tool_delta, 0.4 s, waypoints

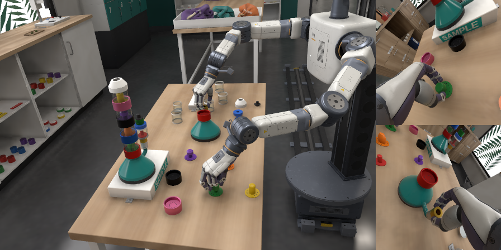R 14 668 1340, -1 100 0, -77 -1 -64, 22, tips 15 29 124, 23 65 125, 6 66 125, -10 43 56, -22 42 51. L 22 721 850, 0 100 0, 96 0 29, 27, tips 15 -27 124, 24 -69 125, 6 -70 125, -10 -40 65, -21 -39 59. Camera 756, -5 49 87, 99 10 0

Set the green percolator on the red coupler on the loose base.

R500500500501501500508t500495500i500504500m500505500r500500500l500500500 L500500500500500500492t499500501i500507500m500506500r500499500l500500501
